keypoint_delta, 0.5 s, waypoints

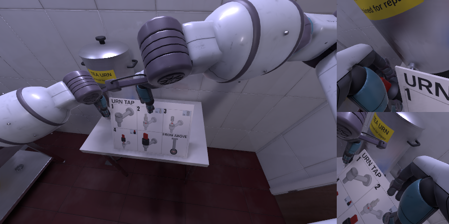R -79 293 312, -3 100 5, -40 -5 92, 36, tips 21 30 153, 33 86 154, 9 87 154. L -342 440 410, 0 100 -1, 68 0 -74, 32, tips 21 -31 153, 34 -83 155, 9 -83 154. Base. Camera 628, 0 74 68, 100 0 0

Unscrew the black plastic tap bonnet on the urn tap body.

R500500500503500495499500503t500500500i500500500m500500500 L500500499501501493499501503t500501500i500499500m500499500 B500500500
